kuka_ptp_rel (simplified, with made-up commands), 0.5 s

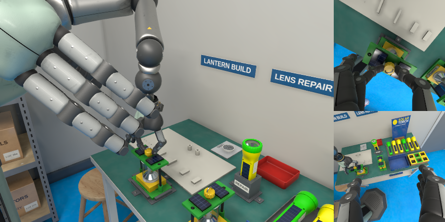R joints 116 78 -79 142 -69 11 -142, 457 -204 484, 53 43 -73, 60 -80 -3, 126, tips 0 -75 145, 23 74 147, 0 74 147, -23 74 147. L joints 102 39 -125 122 -63 -4 -30, 405 198 152, -5 2 -100, 94 -33 -5, 20, tips 0 20 144, 23 -79 145, 0 -18 146, -23 -78 145. Torso joints 843. Base. Camera 569 -463 587, -14 90 -41, 99 14 -2

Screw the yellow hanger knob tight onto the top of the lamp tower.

R: PTP_REL {A1 0.22, A2 -0.16, A3 0.16, A4 -0.02, A5 -0.18, A6 0.21, A7 0.22}
L: PTP_REL {A1 -0.29, A2 -0.50, A3 0.60, A4 1.67, A5 -1.42, A6 -3.22, A7 -61.38}
L: GRIP(5.6)
SET_torso({t1 -1.4})
